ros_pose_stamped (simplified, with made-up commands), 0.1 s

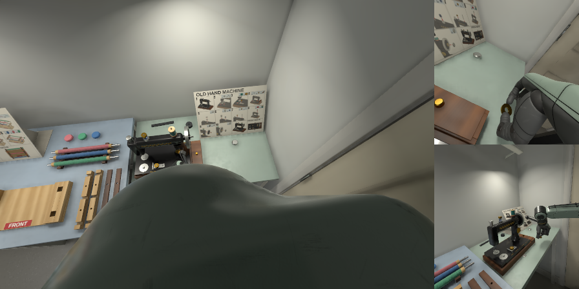R 395 -78 49, 17 0 -99, -31 -95 -5, 11, tips 22 34 129, 23 77 131, 8 52 78, -14 50 70. Base. Camera 89 -23 982, 43 -17 -88, -36 -93 0
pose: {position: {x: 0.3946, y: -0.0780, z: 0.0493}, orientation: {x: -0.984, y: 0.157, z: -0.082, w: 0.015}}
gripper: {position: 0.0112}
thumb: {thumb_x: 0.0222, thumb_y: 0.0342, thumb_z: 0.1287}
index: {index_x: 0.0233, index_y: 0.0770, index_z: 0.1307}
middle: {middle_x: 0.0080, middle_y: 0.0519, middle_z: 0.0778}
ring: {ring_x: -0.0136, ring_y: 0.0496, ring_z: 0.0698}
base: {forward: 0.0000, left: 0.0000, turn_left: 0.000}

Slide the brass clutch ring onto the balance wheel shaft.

pose: {position: {x: 0.4259, y: -0.0785, z: 0.0792}, orientation: {x: -0.969, y: 0.170, z: -0.138, w: 0.113}}
gripper: {position: 0.0000}
thumb: {thumb_x: 0.0226, thumb_y: 0.0410, thumb_z: 0.1255}
index: {index_x: 0.0245, index_y: 0.0691, index_z: 0.1272}
middle: {middle_x: 0.0080, middle_y: 0.0530, middle_z: 0.0763}
ring: {ring_x: -0.0136, ring_y: 0.0504, ring_z: 0.0678}
base: {forward: 0.0001, left: 0.0000, turn_left: 0.000}
